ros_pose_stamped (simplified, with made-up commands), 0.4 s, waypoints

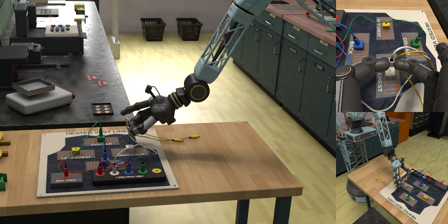R 932 -153 961, 81 -13 -57, -14 -99 3, 5, tips 0 -16 157, 30 95 177, 0 13 160, -30 94 177. Base. Camera 1180 1562 1701, -20 -91 -36, -98 20 4
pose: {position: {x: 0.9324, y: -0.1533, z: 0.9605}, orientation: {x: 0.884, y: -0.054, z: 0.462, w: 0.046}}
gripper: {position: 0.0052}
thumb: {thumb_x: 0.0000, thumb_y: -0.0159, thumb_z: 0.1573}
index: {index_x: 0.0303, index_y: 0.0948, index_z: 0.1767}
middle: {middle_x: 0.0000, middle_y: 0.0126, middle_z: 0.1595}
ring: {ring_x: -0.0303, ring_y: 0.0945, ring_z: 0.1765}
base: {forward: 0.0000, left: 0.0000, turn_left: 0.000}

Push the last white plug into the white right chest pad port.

pose: {position: {x: 0.9317, y: -0.1529, z: 0.9376}, orientation: {x: 0.884, y: -0.054, z: 0.462, w: 0.046}}
gripper: {position: 0.0000}
thumb: {thumb_x: 0.0000, thumb_y: -0.0045, thumb_z: 0.1511}
index: {index_x: 0.0303, index_y: 0.0948, index_z: 0.1762}
middle: {middle_x: 0.0000, middle_y: -0.0064, middle_z: 0.1486}
ring: {ring_x: -0.0303, ring_y: 0.0948, ring_z: 0.1763}
